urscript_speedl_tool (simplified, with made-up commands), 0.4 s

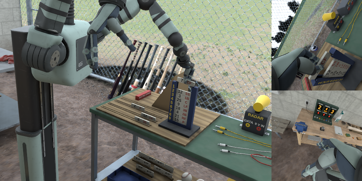R -40 166 626, 44 88 -18, -84 33 -43, 81, tips 13 -10 103, 18 89 104, 3 90 105, -11 90 102. L 297 475 1375, -7 100 4, -71 -2 -70, 3, tips 13 -30 104, 18 -46 106, 3 -45 106, -10 -43 102. Base. Camera 766, 2 37 93, 100 -7 0

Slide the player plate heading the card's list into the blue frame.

right: speedl(in_tool([-0.002, 0.000, -0.002, 0.00, 0.00, 0.00]), a=5)
right: rq_move(0)
right: set_thumb([0.000, 0.000, 0.000])
right: set_index([0.000, 0.000, 0.000])
right: set_middle([0.000, 0.000, 0.000])
right: set_ring([0.000, 0.000, 0.000])
left: speedl(in_tool([0.002, -0.003, 0.029, 0.00, 0.00, 0.00]), a=5)
left: rq_move(255)
left: set_thumb([0.000, 0.000, 0.000])
left: set_index([0.000, 0.000, 0.000])
left: set_middle([0.000, 0.000, 0.000])
left: set_ring([0.000, 0.000, 0.000])
set_base([0.000, 0.000, 0.000])
